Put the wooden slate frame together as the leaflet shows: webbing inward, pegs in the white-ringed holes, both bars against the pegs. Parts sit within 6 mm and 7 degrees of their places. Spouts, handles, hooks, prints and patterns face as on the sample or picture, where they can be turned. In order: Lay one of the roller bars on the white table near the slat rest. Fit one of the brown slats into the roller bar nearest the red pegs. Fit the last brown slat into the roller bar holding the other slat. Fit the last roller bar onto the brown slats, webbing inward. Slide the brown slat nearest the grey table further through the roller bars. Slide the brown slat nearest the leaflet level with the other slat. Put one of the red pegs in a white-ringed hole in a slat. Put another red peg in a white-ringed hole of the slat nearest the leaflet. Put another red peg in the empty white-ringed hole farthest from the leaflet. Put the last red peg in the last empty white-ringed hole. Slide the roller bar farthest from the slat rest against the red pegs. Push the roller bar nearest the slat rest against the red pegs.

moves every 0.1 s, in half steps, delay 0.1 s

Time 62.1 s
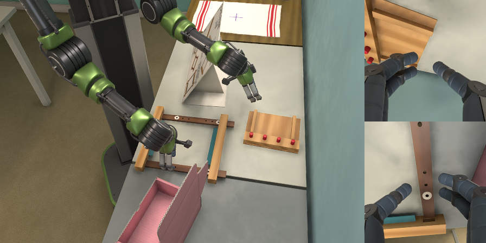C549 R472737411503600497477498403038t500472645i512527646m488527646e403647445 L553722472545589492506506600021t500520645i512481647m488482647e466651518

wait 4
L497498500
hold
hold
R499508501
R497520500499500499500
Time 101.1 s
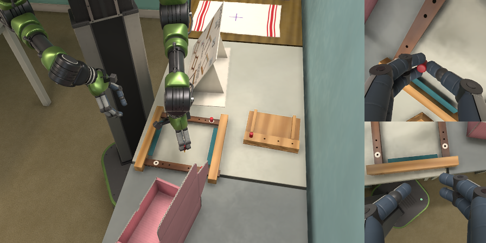C549 R430703444546587480474492404040t500471645i512528647m488528646e346640504 L477730421509597476468525591001t500509644i512492646m488490646e480653500

L376508472523476511500
L405514479518482510500
L439520485513488507500
L470522493507494504500
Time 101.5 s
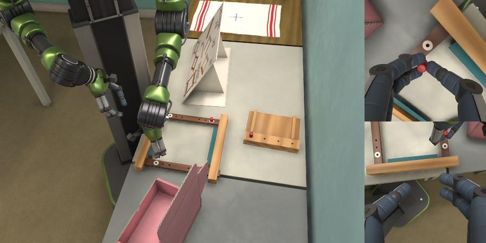C549 R430703444546587480474492404040t500471645i512528647m488528646e346640504 L457733416506599489456512589001t500509644i512492646m488490646e477652488

L490518499
hold
hold
hold
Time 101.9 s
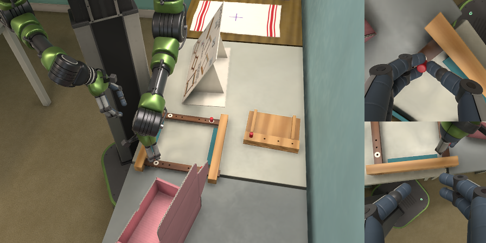C549 R430703444546587480474492404040t500471645i512528647m488528646e346640504 L455735416505599491454510588001t500509644i512492646m488490646e477652485

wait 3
L501500501
hold
hold
L499502501
L499506501500500497500
L499510501
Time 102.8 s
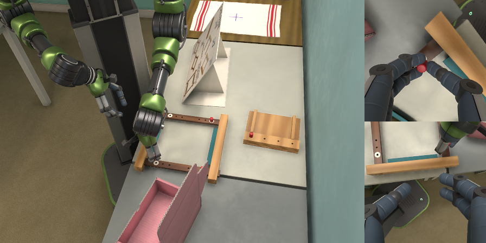C549 R430703444546587480474492404040t500471645i512528647m488528646e346640504 L455736416505600491454510588001t500509644i512492646m488490646e477652485

L499512501500500497500
L499512501
L500510503
hold
